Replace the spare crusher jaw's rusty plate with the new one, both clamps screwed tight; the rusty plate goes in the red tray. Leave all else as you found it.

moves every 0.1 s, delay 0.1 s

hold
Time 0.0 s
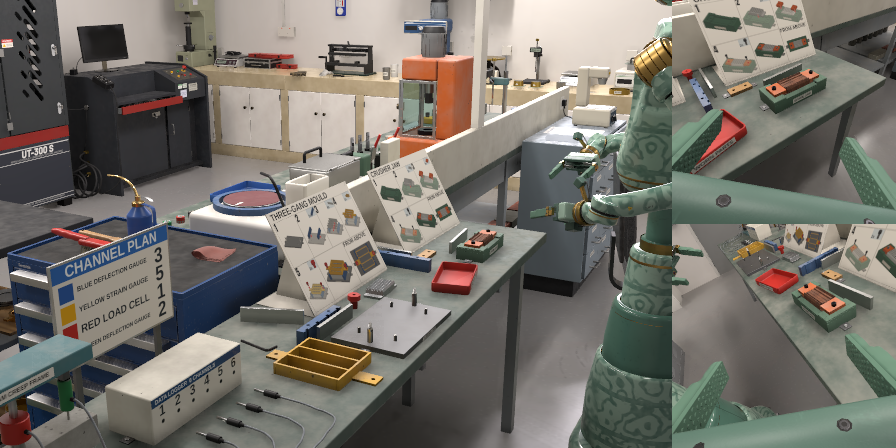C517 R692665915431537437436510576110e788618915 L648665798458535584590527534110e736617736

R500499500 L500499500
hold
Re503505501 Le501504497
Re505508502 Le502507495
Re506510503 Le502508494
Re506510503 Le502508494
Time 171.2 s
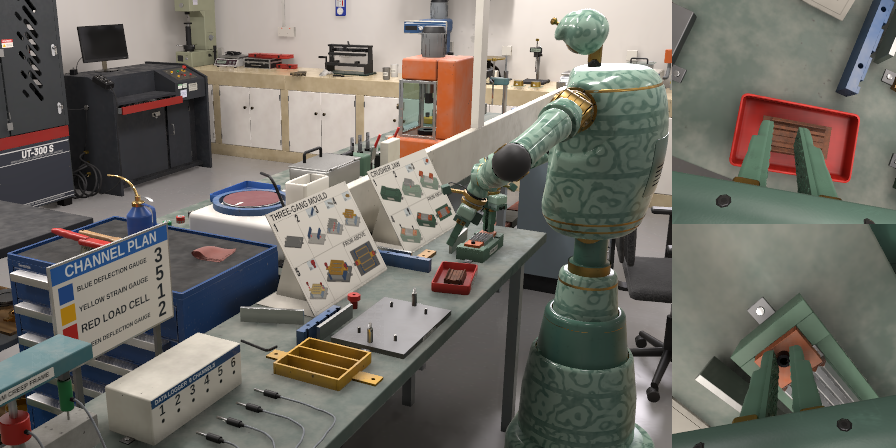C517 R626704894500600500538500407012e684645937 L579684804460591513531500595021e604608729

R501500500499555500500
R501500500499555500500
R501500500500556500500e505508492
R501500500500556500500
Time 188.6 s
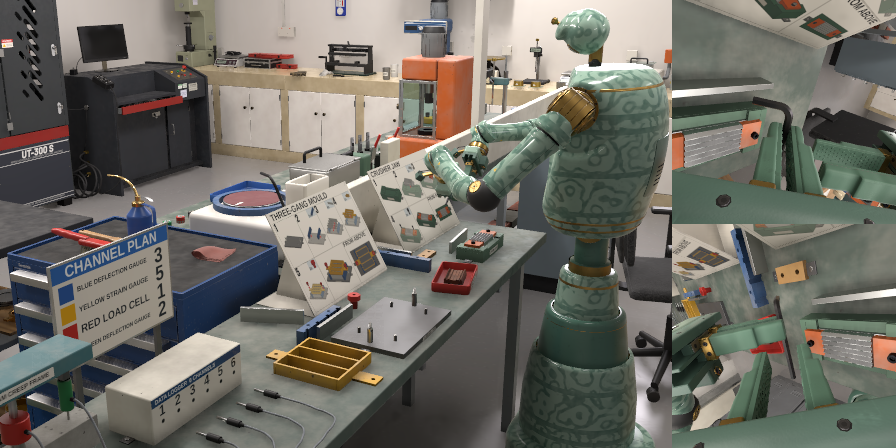C517 R605667892465571438535571561026e690628956 L596673890535571561535429562006e601645789

R500501498
R500510488500501500500
R500520478500502500500
R497521478
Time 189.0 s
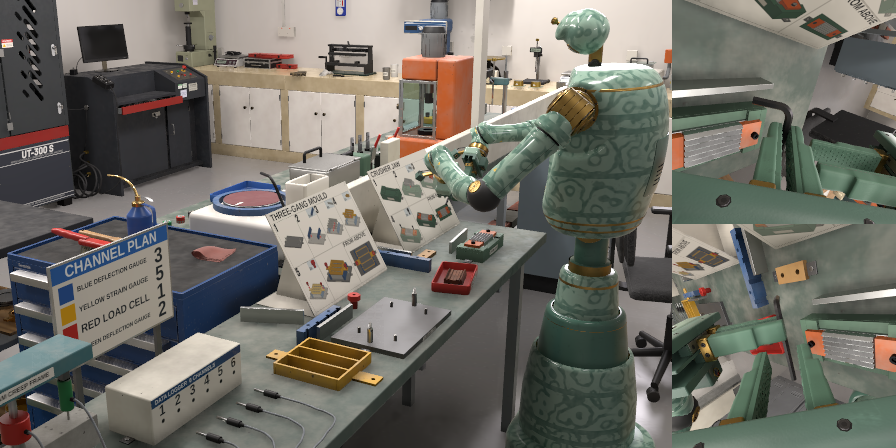C517 R604670889465571439536571561026e689631953 L596673890535571561535429562006e600645789

R495516485
R497508492
hold
hold
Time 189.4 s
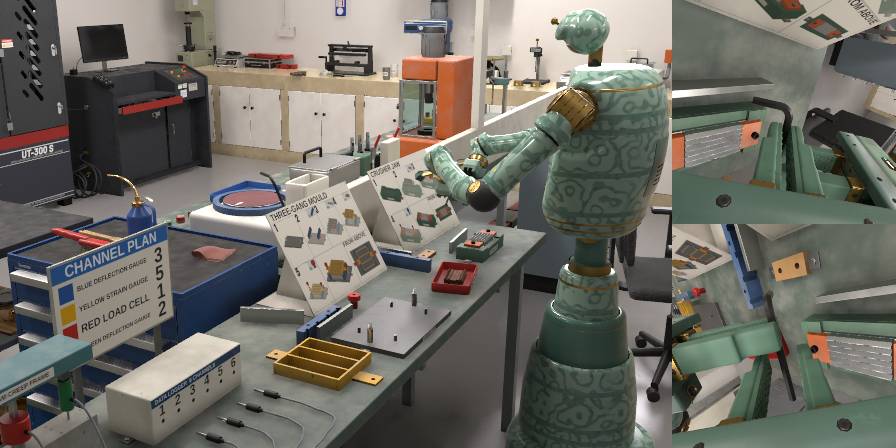C517 R603676883464571439536571561026e687634950 L596673890535571561535429562006e600645789

hold
hold
R500500500
R500500500501500500474
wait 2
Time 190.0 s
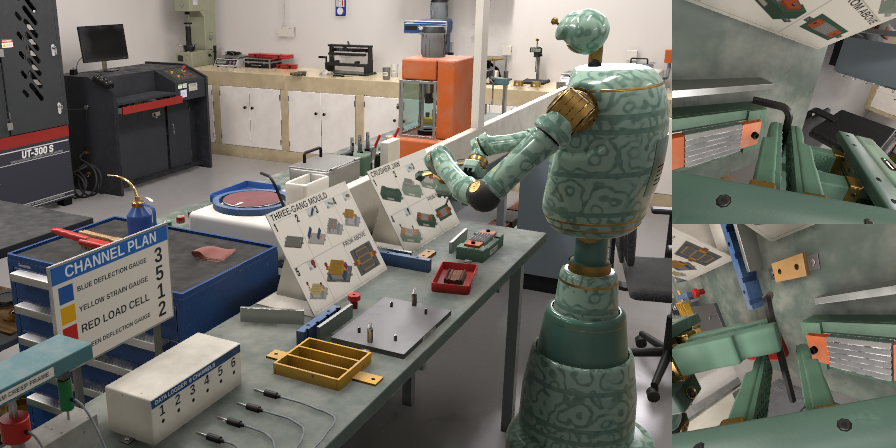C517 R603676883464571440536570561005e686634950 L596673890535571561535429562006e600645789

hold
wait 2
L500500500500500500520
hold
hold
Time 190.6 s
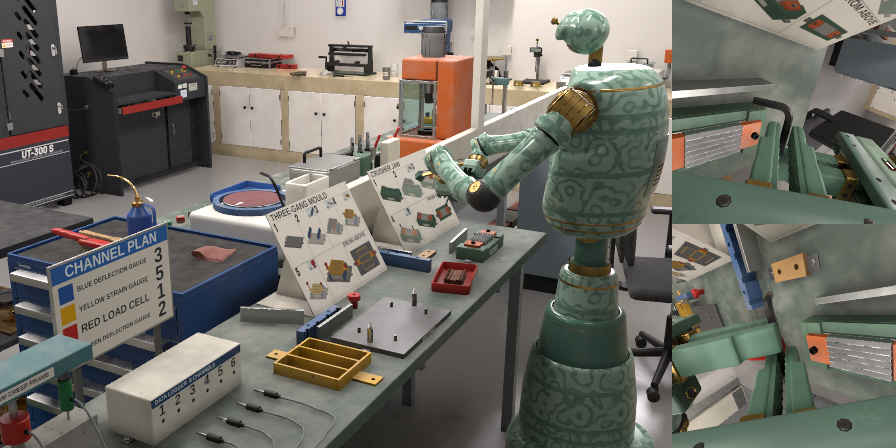C517 R603676883464571440536570561005e686634950 L596674890535571562535429562026e601645789

L501499500
L497491492
L489477477
R507502503506495502500 L485475463497499503500
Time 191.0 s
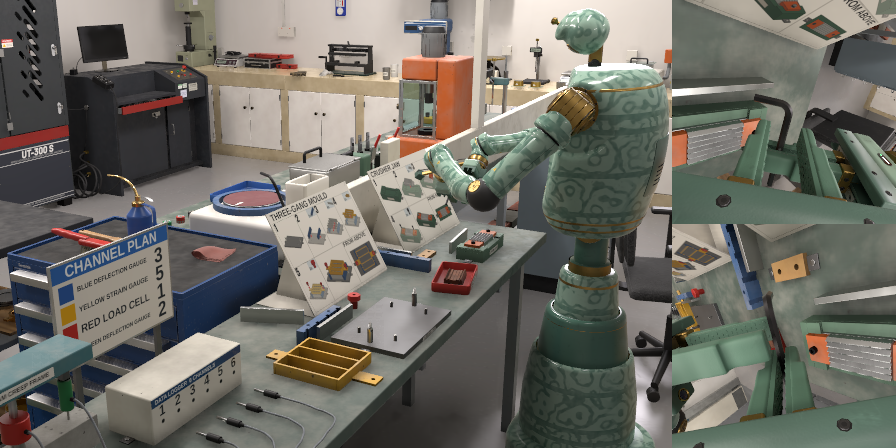C517 R603676883464571440536570561005e686634950 L594669886534571562535429562026e598642784

R520506508517486504500 L487487453493497506500
R529508512524479505500 L490501449490496509500
R532509513526476504500 L493510447489495511500
R531509514526475502500 L495514446488494512500
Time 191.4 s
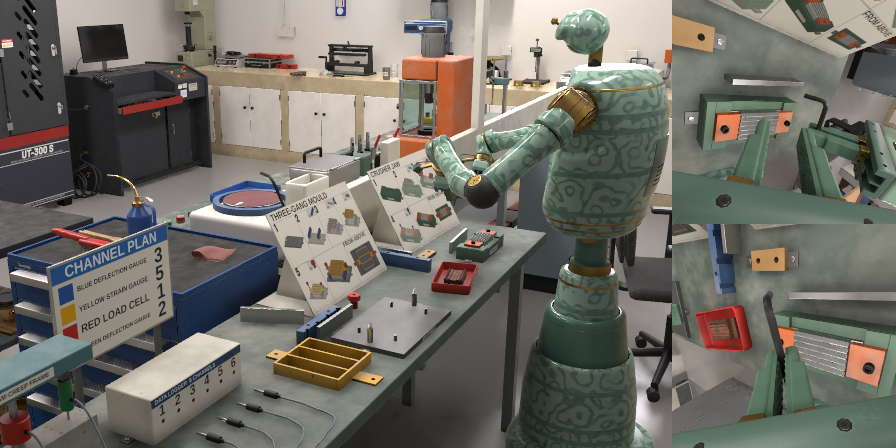C517 R613680888473585455511549586005e687629954 L589667865521582554539442572026e596636767

R531509514525473500500 L495515446488493513500
R531509514524472498500 L494516446488493513500e512488461
R532508514523472496500 L494515446488493513500e514487463
R532509514521471494500 L494514446488493513500
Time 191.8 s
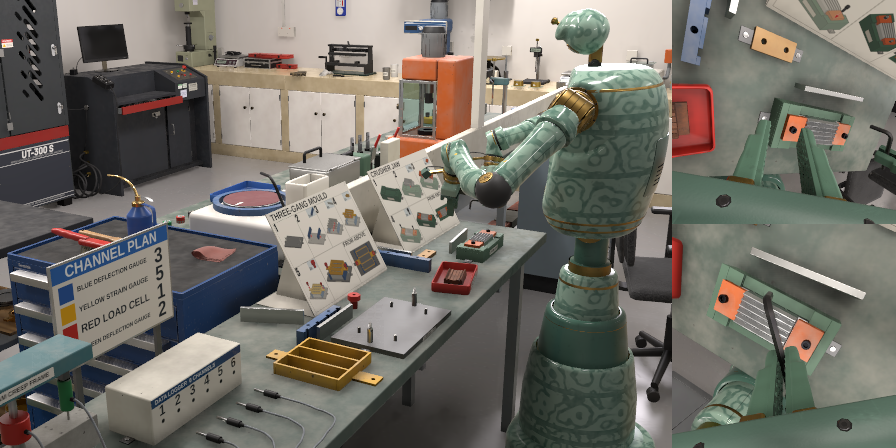C517 R627683894488597480474516595005e684624956 L586674842499592540539464584026e601630749

R531513514520472492500 L494514446489493514500
R524519511515478493500 L494514446489493514500
R513525506508488496500 L494513446490493514500
R505523502503495498500 L494512446490493514500
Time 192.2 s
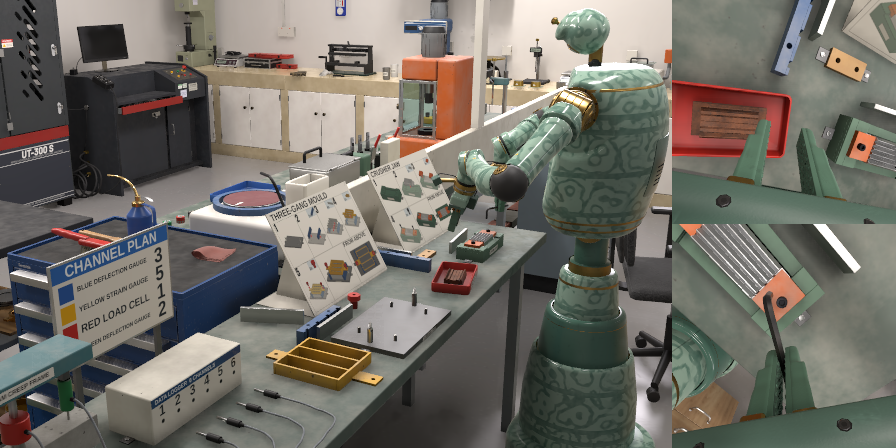C517 R636691898500600499446501584005e681624955 L583680819475594524535485592026e607620734

R501511500 L495512447490493514500
L496509459492495511500
R501500500 L499504480
hold
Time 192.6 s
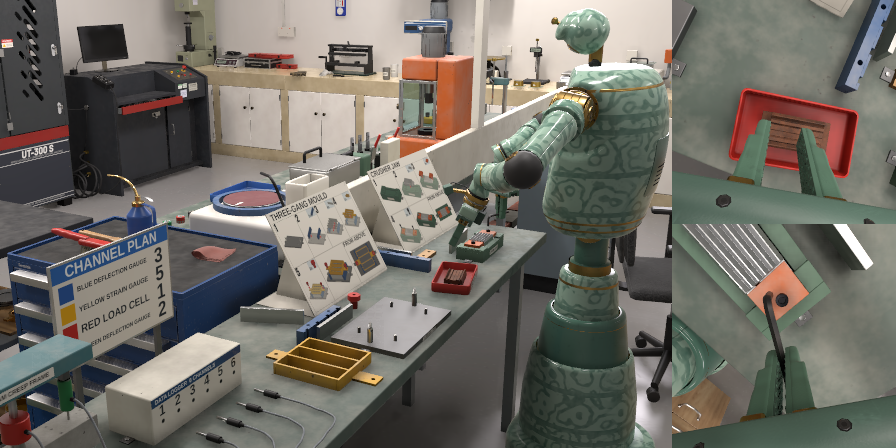C517 R637694898500600500445500583005e682626954 L581683802460591513530500595026e611611727

L500500500
hold
R501501502
R502504507501500500500
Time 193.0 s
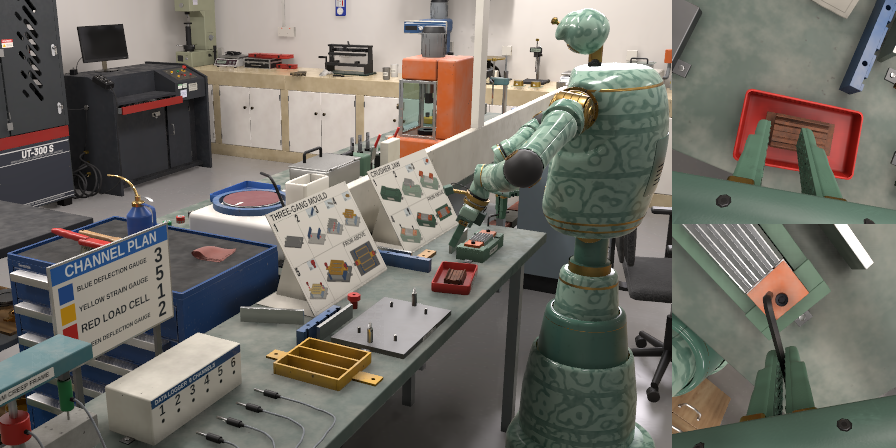C517 R637695899500600500445500583005e682626954 L581684802460591513530500595026e611611727

R502506509502500500500
R501506506 L500500501500500501500
R501505503 L500500500
hold
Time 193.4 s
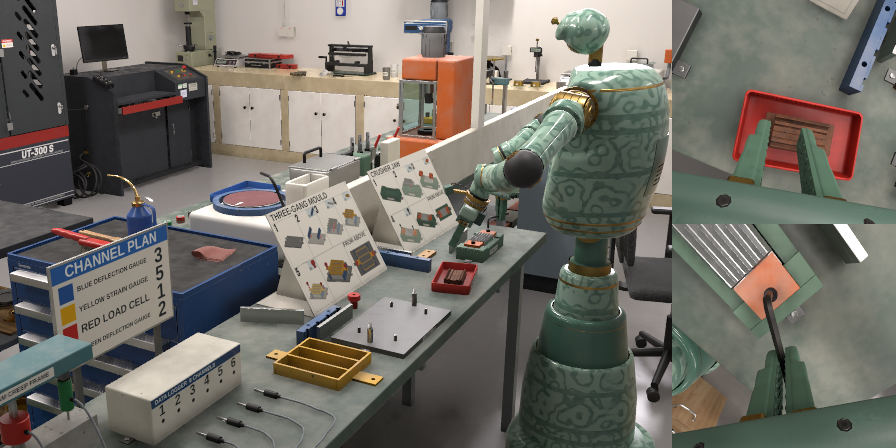C517 R637697901501600502445499583005e683626954 L581684802459591513530500595026e611612727

hold
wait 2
R501501500
R501502500
hold
